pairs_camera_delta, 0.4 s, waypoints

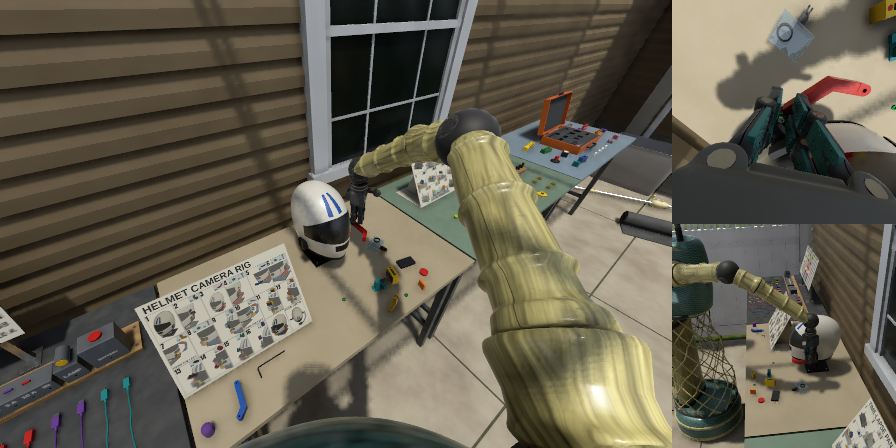R 91 -26 1114, 1 76 65, -28 62 -73, 16. Base. Head -15 40. Camera 1683, 0 -77 -64

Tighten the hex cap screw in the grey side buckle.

position x=-2 y=-7 z=+10 rotation rx=-0.2 ry=-37.1 rz=-31.2 | base forward=+0 left=+0 turn_left=+0.0
